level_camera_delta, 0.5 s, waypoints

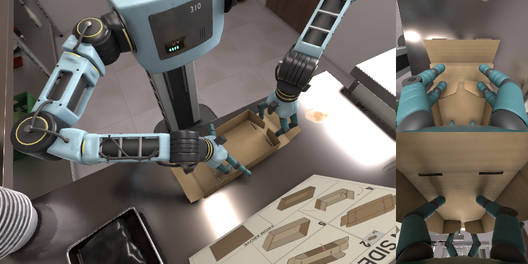R 44 589 267, 47 83 30, -52 -1 85, 53, tips 19 -36 131, 19 33 132, -19 95 112, -19 -90 116. L 204 576 365, 0 100 0, 52 0 -85, 59, tips 19 38 131, 19 -38 131, -19 -38 131, -19 37 131. Base. Camera 617, -6 86 50, 100 7 0

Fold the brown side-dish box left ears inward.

R502511500499500499497t499509501i500505496m500496503r500499499 L502501500500500500499t500500500i500499500m500500500r500500500 B500500500
